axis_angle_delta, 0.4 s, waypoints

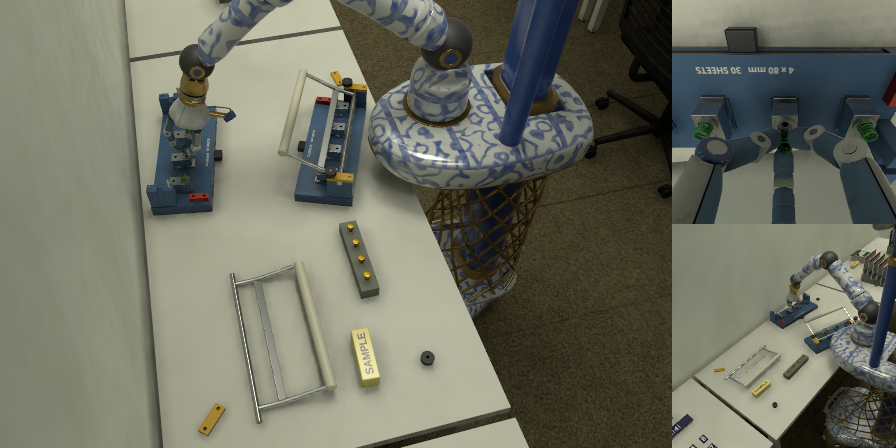R 657 -89 90, 27 -5 -96, 62 78 14, 9, tips 0 -11 146, 11 6 146, -12 6 146. Base. Camera 575 1054 1158, -15 -60 -78, -97 25 0

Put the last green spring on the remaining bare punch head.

position: 0.0 0.0 -1.2; rotation: 0.88 0.47 -0.07 0.4; gripper: 0.0; thumb: 0.0 0.8 -0.4; index: -1.1 -0.6 -0.6; middle: 1.2 -0.6 -0.6
base: 0.0 0.0 0.1
